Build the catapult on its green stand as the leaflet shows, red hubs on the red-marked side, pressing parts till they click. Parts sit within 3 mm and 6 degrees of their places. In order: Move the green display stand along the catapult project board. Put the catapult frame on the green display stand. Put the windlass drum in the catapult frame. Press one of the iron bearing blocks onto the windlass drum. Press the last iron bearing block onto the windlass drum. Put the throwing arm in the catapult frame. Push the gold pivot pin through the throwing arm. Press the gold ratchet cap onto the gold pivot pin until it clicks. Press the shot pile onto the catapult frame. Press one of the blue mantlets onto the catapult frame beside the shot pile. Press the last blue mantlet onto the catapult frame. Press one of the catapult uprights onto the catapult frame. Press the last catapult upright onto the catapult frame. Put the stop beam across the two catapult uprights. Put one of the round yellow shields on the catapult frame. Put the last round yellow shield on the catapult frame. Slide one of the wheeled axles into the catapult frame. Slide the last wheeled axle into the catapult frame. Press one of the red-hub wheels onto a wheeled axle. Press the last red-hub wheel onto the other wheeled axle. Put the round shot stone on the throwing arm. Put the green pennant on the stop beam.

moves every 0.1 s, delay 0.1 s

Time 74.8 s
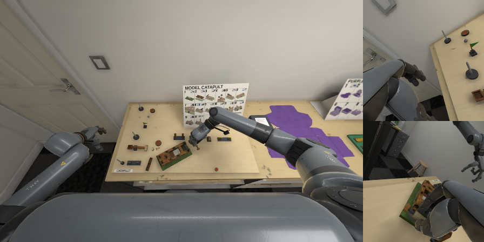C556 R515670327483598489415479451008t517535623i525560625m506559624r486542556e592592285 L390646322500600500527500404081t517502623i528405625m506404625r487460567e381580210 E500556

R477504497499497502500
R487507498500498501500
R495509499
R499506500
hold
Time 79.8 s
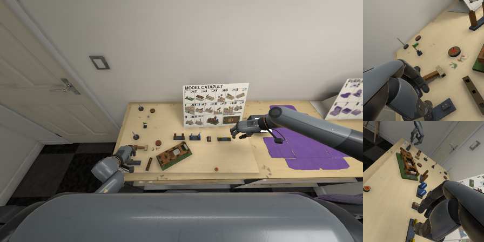C556 R577651330495600501403495525019t517529624i525564625m506565625r487540567e623557255 L426671306500600500502500400018t517470623i525436624m506436624r487459566e397594202 E500556

R537491502499511497500 L505511498500501500500
R520495501499507498500
R506498500 L500502500
hold
hold
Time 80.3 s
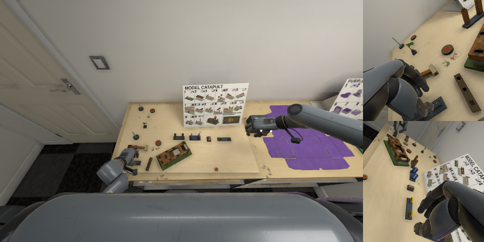C556 R593647331500600500409500542019t517529624i525564625m506565625r487540567e624550252 L428676305500600500501500400021t517472624i525434624m506435624r487460567e399596202 E500556

L501507498501500499500
L503514496501499499500
L503515497501499500500
L501513499
L501510500
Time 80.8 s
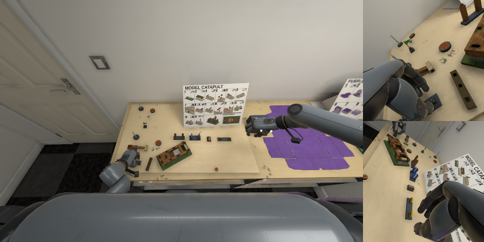C556 R593647331500600500409500541019t517529624i525564625m506565625r487540567e624550252 L429680304500600501502501400021t517472624i525434624m506435624r487460567e403599201 E500556

L500508500
hold
hold
hold
Lt500495500i500503500m500505500
hold
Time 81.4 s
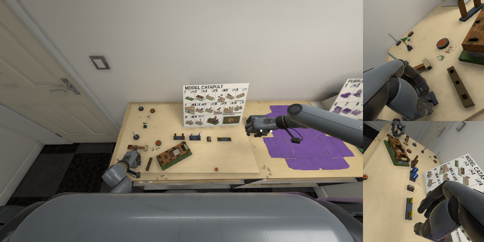C556 R593647331500600500409500541019t517529624i525564625m506565625r487540567e624550252 L429684304500600501502501400021t517472624i525434624m506435624r487460567e405600201 E500556

Lt500495500i500504500m500505500
Lt500496500i500504500m500505500
L500501500t500501500m500505500
Li500504501m500500499
L500498500i500504500m500499499
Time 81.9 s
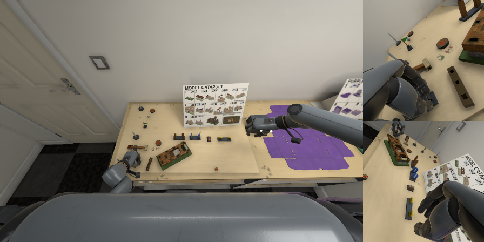C556 R593647331500600500409500541019t517529624i525564625m506565625r487540567e624550252 L429684304500600501502501400011t517468624i525440624m506441625r487460567e405600201 E500556

L500495500i500505500
L499490500t500498500
R500500500 L500486500t501491498i500504499m500503499r500500499
L500488500t502483495i499507497m500506498r500500497
L500494500t502479493i499509496m500509497
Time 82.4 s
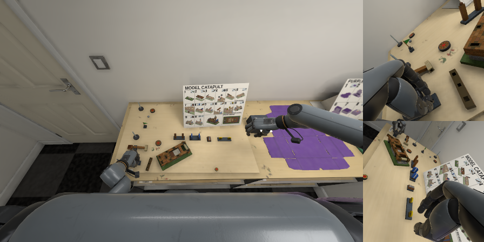C556 R593647331500600500409500541019t517529624i525564625m506565625r487540567e624550252 L429680304500600501502501400010t517469624i524443625m506441624r487460567e403598200 E500556

Li499510496r500500497
Li499511496m500509496r500500497
Lr500500497
L500494500r500500497
L500484500
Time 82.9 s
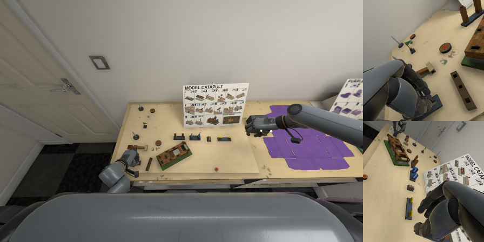C556 R593647331500600500409500541019t517529624i525564625m506565625r487540567e624550252 L429679304500600501502501400008t517467623i524443625m506442624r487459562e403598200 E500556

L505477502500498500500t503481493r500499497e495494499
L515473507500496500500e503503502
L528478512500493501500e517517506
L541489517500491501500r500499498e532530512
L548496520501490501500e542535518
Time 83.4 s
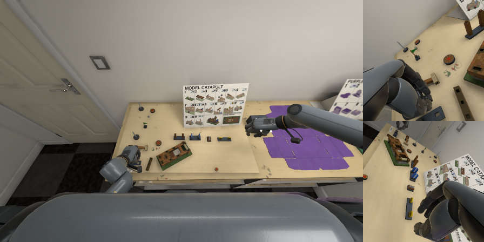C556 R593647331500600500409500541019t517529624i525564625m506565625r487540567e624550252 L436668307500600501508501400007t517466623i524443625m506442624r487458558e405600201 E500556

L549499521501490501500e545533522
L549499520501490501500e545528525
L549499520500490501500e542523529
L550499520500490501500e529519539
L550500520501490501500e517516549
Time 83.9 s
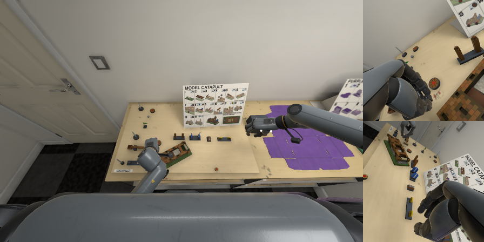C556 R593647331500600500409500541019t517529624i525564625m506565625r487540567e624550252 L462667318497600502527503404007t517466623i524443625m506442624r486458556e428616214 E500556

L548500520501490501500e514512554
L548499520500490501500e517508557
L545499518500491501500e520503555
L539500515500492501500e519499547
L531501512500494500500e519497535
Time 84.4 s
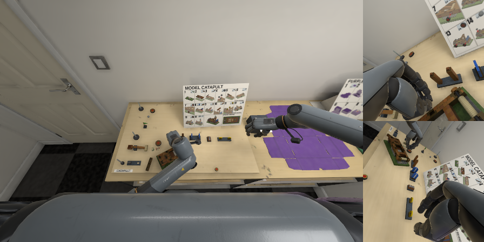C556 R593647331500600500409500541019t517529624i525564625m506565625r487540567e624550251 L488667329494600503545505411007t517466623i524443625m506442624r486458556e438622243 E500556

L523503509500496500500e520497521
L515506506499497500500e516497511
L507508503
L501508501
hold
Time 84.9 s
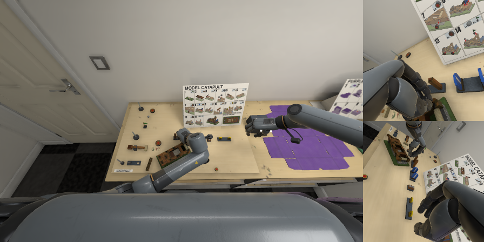C556 R593647331500600500409500541019t517529624i525564625m506565625r487540567e624550252 L499669334493600502552505415007t517466623i524443625m506442624r486458556e446620254 E500556

hold
hold
L499504497503499500500
L498507495506499501500
hold
